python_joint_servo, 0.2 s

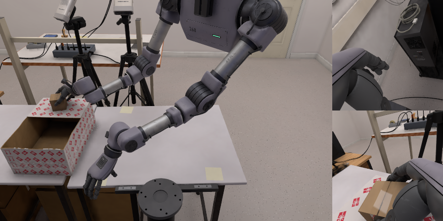R joints 14 16 66 -44 -63 148, 545 -553 215, 68 -34 -65, -44 -90 0, 62, tips 16 8 125, 24 85 126, 5 85 125, -14 85 122, -36 83 109. L joints 32 -16 47 157 44 -165, 623 -10 121, 0 0 -100, -100 0 0, 96, tips 15 12 123, 26 -105 124, 5 -106 125, -16 -106 122, -40 -102 103. Torso joints 601. Base. Camera 853 605 880, -56 -60 -57, -73 68 0
right.servo_j([0.241, 0.273, 1.144, -0.772, -1.105, 2.578])
right.gripper.move(0.062)
right.move_thumb(0.016, 0.008, 0.125)
right.move_index(0.024, 0.085, 0.126)
right.move_middle(0.005, 0.085, 0.125)
right.move_ring(-0.014, 0.085, 0.122)
right.move_little(-0.036, 0.083, 0.109)
left.servo_j([0.551, -0.278, 0.827, 2.738, 0.770, -2.871])
left.gripper.move(0.096)
left.move_thumb(0.015, 0.012, 0.123)
left.move_index(0.026, -0.105, 0.124)
left.move_middle(0.005, -0.106, 0.125)
left.move_ring(-0.016, -0.106, 0.122)
left.move_little(-0.040, -0.102, 0.103)
torso.move(0.601)
base.move(0.000, 0.000, 0.000)

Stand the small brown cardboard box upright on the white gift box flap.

right.servo_j([0.238, 0.272, 1.145, -0.773, -1.104, 2.581])
right.gripper.move(0.064)
right.move_thumb(0.016, 0.007, 0.125)
right.move_index(0.024, 0.086, 0.126)
right.move_middle(0.005, 0.086, 0.125)
right.move_ring(-0.014, 0.086, 0.122)
right.move_little(-0.036, 0.084, 0.109)
left.servo_j([0.550, -0.278, 0.829, 2.738, 0.771, -2.872])
